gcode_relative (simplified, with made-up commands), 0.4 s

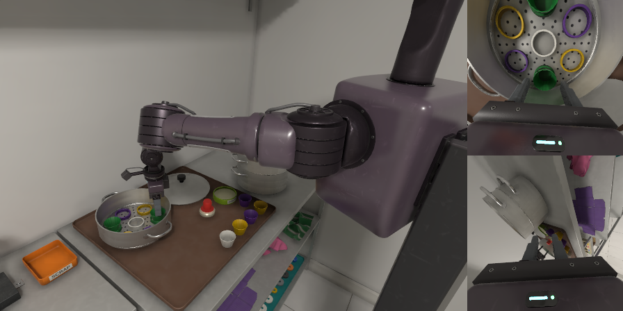R 359 -280 151, 62 58 -53, -71 12 -70, 28. L 580 341 67, 0 -1 -100, 97 -25 0, 63. Base. Camera -195 572 676, 73 -51 -45, -55 -83 6

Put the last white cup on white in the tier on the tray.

T2 G91 G1 X-47.4 Y-33.2 Z46.6 A0.1 B-0.1 C-2.4 S63.2
